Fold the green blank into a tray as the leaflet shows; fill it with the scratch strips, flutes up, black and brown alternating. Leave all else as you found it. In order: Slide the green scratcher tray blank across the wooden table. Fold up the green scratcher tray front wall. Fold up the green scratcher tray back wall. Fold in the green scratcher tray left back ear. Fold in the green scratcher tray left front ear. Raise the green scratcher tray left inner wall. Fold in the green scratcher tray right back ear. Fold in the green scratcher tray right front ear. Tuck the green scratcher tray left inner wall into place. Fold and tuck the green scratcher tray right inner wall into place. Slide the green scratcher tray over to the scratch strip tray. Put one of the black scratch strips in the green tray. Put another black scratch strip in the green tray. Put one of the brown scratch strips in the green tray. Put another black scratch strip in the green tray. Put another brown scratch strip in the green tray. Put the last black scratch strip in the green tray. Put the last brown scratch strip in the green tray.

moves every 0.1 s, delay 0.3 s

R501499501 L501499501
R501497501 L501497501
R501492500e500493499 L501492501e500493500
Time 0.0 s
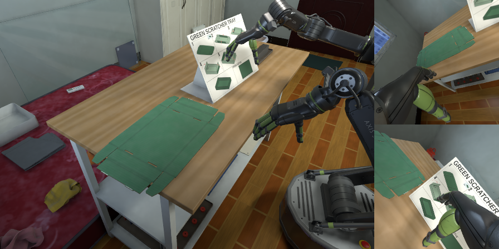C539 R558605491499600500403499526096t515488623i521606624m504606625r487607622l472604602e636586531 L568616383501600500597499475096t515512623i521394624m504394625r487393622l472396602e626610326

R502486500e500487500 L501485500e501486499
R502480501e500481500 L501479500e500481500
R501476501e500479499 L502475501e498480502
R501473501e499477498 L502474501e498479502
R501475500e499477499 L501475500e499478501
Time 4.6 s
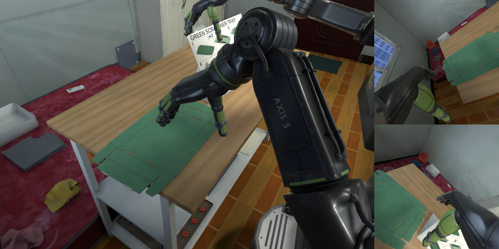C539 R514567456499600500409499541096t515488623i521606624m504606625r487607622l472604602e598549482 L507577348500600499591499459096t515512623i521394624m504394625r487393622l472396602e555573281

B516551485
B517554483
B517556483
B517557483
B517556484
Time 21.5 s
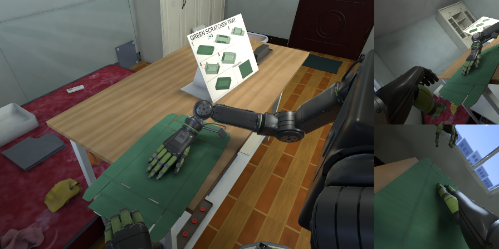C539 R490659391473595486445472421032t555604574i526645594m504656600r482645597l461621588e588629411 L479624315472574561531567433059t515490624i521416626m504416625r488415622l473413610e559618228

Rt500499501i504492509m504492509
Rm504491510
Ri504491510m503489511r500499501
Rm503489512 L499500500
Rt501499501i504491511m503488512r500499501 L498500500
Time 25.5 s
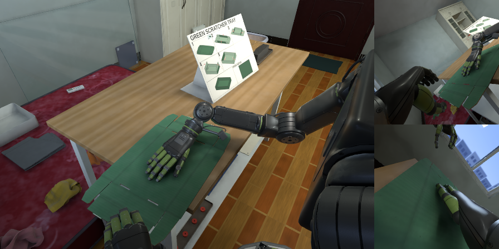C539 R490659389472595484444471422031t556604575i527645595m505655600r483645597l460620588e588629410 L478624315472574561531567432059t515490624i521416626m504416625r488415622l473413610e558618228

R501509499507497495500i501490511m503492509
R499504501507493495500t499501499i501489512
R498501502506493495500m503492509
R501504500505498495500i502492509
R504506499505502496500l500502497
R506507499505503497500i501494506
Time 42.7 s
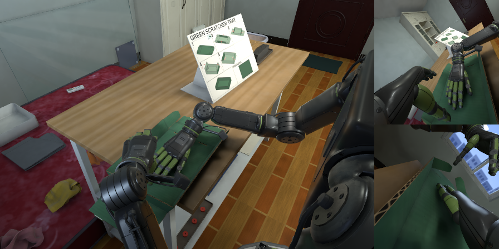C539 R491659388471594484448470420030t555604574i527644596m504654602r482645597l460623585e588629410 L481620363499588547500547412096t515512623i521394624m504394626r487393622l472395602e512626265

hold
Rm499491508
Rm499491509
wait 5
Rm499491510
hold
Rm499492509
Rm499492508
Ri495482515
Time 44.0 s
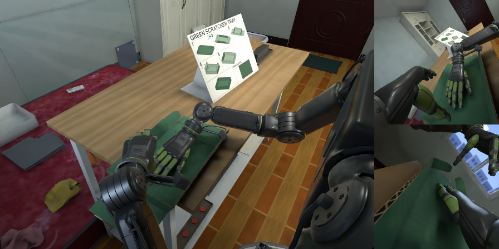C539 R490659388471594483448470420029t555604574i527643597m504653602r482645597l460623585e587629410 L481620363499588547500547412096t515512623i521394624m504394626r487393622l472395602e512626265

Rm499493508
hold
Rm499493508
Rm499493508
Rm499492508
Ri495482516m499493507
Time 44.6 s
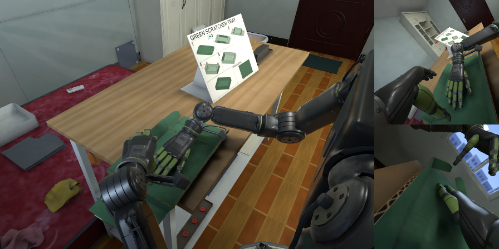C539 R490659388471594484448470420030t555604574i527644596m504654602r482645597l460623585e588629410 L481620363499588547500547412096t515512623i521394624m504394626r487393622l472395602e512626265

Rm499492507
Rm499494506
Rm499492507
Ri495481517m499492508
hold
Rm499491509
hold
Ri495480517 L498500499t500488501i500510501m500507499r500507500l500505503
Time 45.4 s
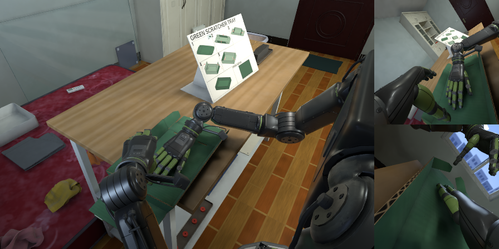C539 R490659388471594484448470420030t555604574i527644596m504654601r482645597l460623585e588629410 L481620363499588547500547412096t515512623i521394624m504394626r487393622l472395602e512626265

Rm500490510 L493500491501500500500t500483501i500515501m500512499r500512500l500509505
L487501480503501500500i500514501m500511500r500511500
L481501468504502499500t500488500i500511500m500513500r500511500l500510504e508497479
Rm500490510 L476501460505502499500i500510500m500513500r500511500l501510503
L474504459506502500500t500493500i500504500m500511500r500511500l500509502
L473508459507502500500i500504500m500505500r500504500l500506501
L472515463509503499500t500496500m500499500r500504500
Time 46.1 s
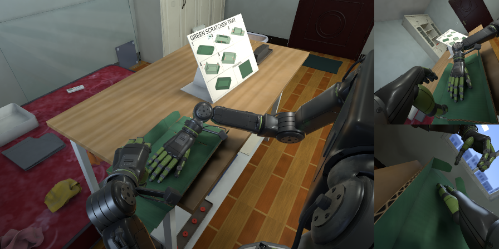C539 R490659388471594484448470420029t555604574i527643597m504653602r482645597l460623585e587629410 L476620355500587550499550413071t515495624i521411626m504407625r487406622l472405607e514625259

Rm500490510 L471523467510504499500t500489500i500506500m500501500
L472531473511504499500t500497500i500502500
L476536481510504499500t500502500i500500499
Rm500491510 L484542497506503499500i500498500
L492541510502501500500
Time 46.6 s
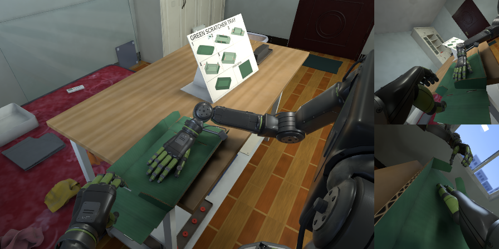C539 R490659388471594484448470420029t555604574i527643597m504653602r482645597l460623585e588629410 L462626333503578563495563423054t515486624i521418626m504416625r487417622l472415609e518625252

Rm500491509 L498525510
Rm500492508
L499501501
Rm500491509 L500501503
L504501510
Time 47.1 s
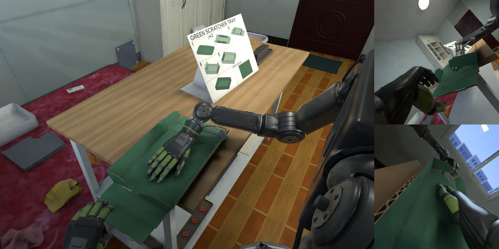C539 R490659388471594483448470420029t555604574i527643597m504653603r482645597l460623585e588629410 L455645330507570571493571430054t515488624i521418626m504418625r488418622l472415609e517628260

Ri495482516 L509502517
Rm500492508 L510502520
L509499518
L504487510
L501475504
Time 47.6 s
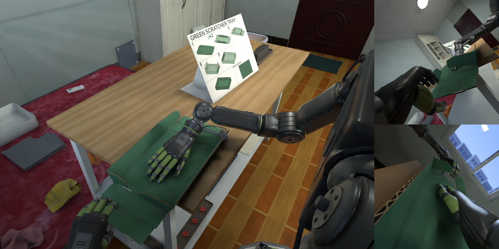C539 R490659388471594483448470420029t555604574i527643597m504653603r482645597l460623585e588629410 L457645334506571570493571430054t515488624i521418626m504418625r488418622l472415609e518629261

L501470504
L503470507
Ri495481516 L505472511t500499500
L507474515t500498500
L510476519t500497500
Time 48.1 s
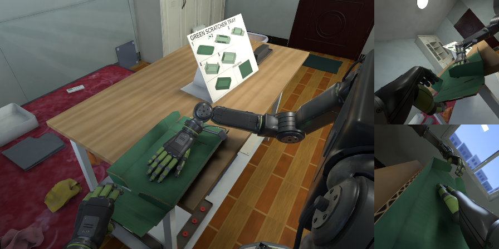C539 R490659388471594484448470420030t555604574i527644597m504653602r482645597l460623585e588629410 L460637339506571570493571430056t515489624i521418626m504418625r488418622l472415609e519629261

L511479522t500496500
L512484524t500495500
L513488525
L514493527t500494500
L513497525t501494500
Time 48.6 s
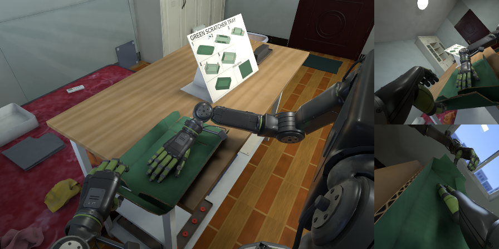C539 R490659388471594483448470420029t555604574i527643597m504653602r482645597l460623585e588629410 L464623348506571570493571430058t515491624i521418626m504418625r488418622l472415609e517629262

L508499516
Rm499492508 L501497504t501495500
L495487494
L493479491498499500500
Rm500492507 L499485503493494499500t501498500
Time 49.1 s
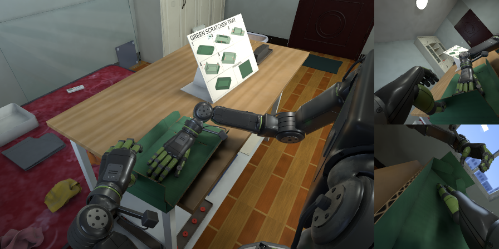C539 R490659388471594483448470420029t555604574i527643597m504653602r482645597l460623585e588629410 L471620359506571570493571430055t514488624i521418626m504418625r488418622l472415609e517630267

R501511505 L505495517490489499500t501501500
R499500507506499494500 L507499522489487500500t500503500
R497487509506497494500i495482515 L507501520488487499500
R497473507506498495500 L507503515489486497500
R499463506504500497500i498491507m501502499 L507504509490486497500t500502500
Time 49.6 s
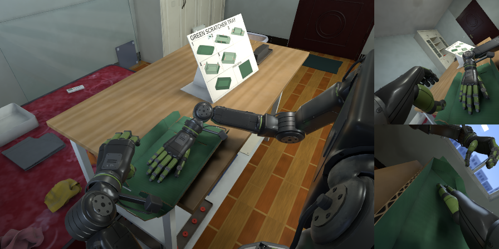C539 R490658388471594484448470420029t555604574i527643597m504652602r482645597l460623585e588629410 L471613360501576564500564424051t515485624i521418626m504418625r487418622l472415609e514627265

R501457513501502499500i501506496m500507494 L508505505490487496500t500501500
R499460524498505500500i504515488m500507494 L508505504490487495500
R492469535496508501500i504514488 L506506504490486495500
R485478542494511502500i503510490m500502498 L505506505490486496500
R483481546493512502500 L506507505489486496500
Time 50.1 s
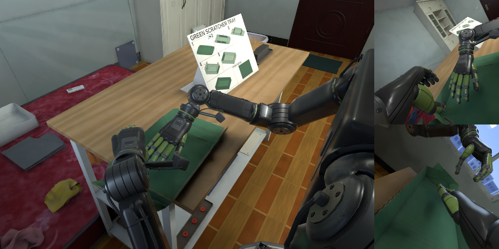C539 R489643393475596487449476418019t555604574i522628611m504649607r482645597l460623585e582623416 L473616366492588546523547415055t515488624i521418626m504418625r487418622l472415609e512627269

R483482545492512503500 L506506504489486495500
R483482544493512503500 L506506504490487495500
R483483544493512503500 L506506504490487496500
R482482544493512503500 L506507504490487496500
R483483542494511503500 L506510505490487495500
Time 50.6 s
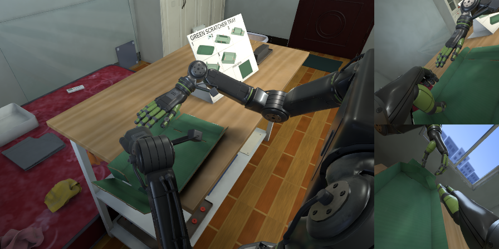C539 R481630415469593481435465433029t555604574i526643597m504653602r482645597l460623585e578616423 L476620368490596526549527417055t515488624i521418626m504418625r487418622l472415609e511628280

R487485534496509503500 L506521506490487494500
R492490523497507502500 L506533508491489494500
R496495511 L506542509493492494500e505504504
R499497503500501500500 L505542508495494495500e504503499
L502529503497496497500
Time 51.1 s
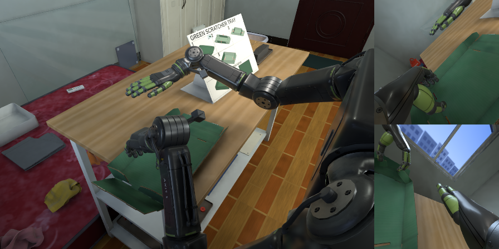C539 R471622437461589476425454452029t555604574i526643597m504653602r482645597l460623585e570605427 L479627370496600506570507429055t515488624i521418626m504418625r487418622l472415609e511628292

R501499498 L501515500
L501509499
L501507500
L501507499
hold
